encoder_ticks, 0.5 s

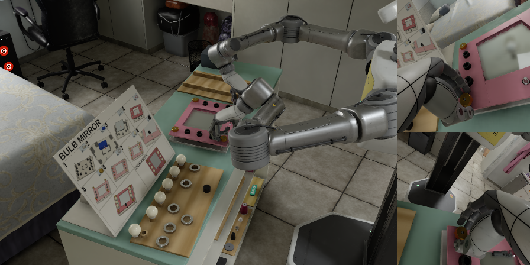R joints 79 42 -69 88 124 -92 -92, 580 -94 879, 1 0 -100, -90 44 0, 27, tips 15 29 134, 26 73 135, 7 72 135, -11 44 71. L joints 73 53 -82 133 43 -96 115, 572 135 879, 0 0 -100, -95 -31 0, 27, tips 15 -29 134, 26 -72 136, 7 -73 135, -11 -43 71. Torso joints 637. Base. Camera 243 1255 1740, 29 -76 -59, -93 -36 -1
2942,2523,1264,3052,3455,1005,1005,27,15,29,134,26,73,135,7,72,135,-11,44,71,2877,2652,1114,3562,2533,952,3353,27,15,-29,134,26,-72,136,7,-73,135,-11,-43,71,637,0,0,2048

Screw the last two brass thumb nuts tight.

2942,2523,1264,3052,3455,1008,1011,19,16,33,134,26,68,135,7,67,135,-11,44,71,2877,2654,1113,3562,2532,956,3347,18,16,-33,134,25,-64,136,7,-71,134,-11,-44,70,637,0,0,2048
